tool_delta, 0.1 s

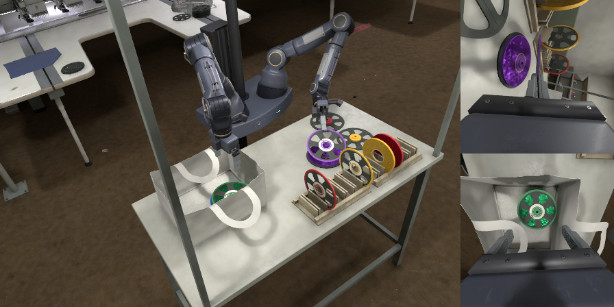R -107 844 989, 0 100 0, 62 0 -78, 103. L 305 983 1305, -6 34 -94, -2 -94 -34, 2. Base. Camera 1051, -7 63 77, 99 11 0

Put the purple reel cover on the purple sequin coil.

R500500500 L500500500500500500498 B500500500
